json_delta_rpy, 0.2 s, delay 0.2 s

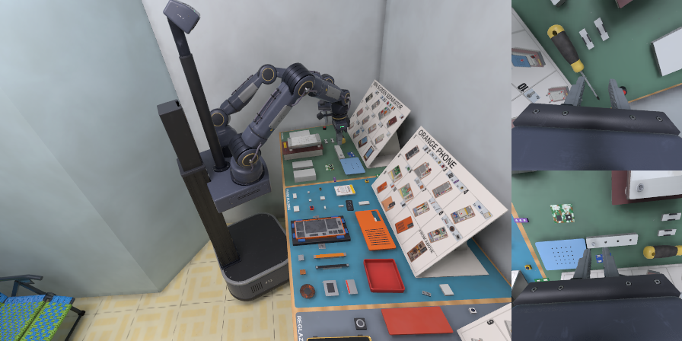R 534 -191 101, 0 1 -100, 42 91 1, 19. L 643 26 93, 5 -8 -100, -50 86 -10, 41. Base. Camera -142 -1081 766, 21 79 -57, 91 -37 -19

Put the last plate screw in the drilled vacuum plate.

{"right": {"position": {"x": 0.0, "y": -0.8, "z": -10.9}}, "left": {"position": {"x": 5.6, "y": -15.2, "z": -10.2}, "rotation": {"roll": -0.6, "pitch": -1.1, "yaw": 10.7}}}
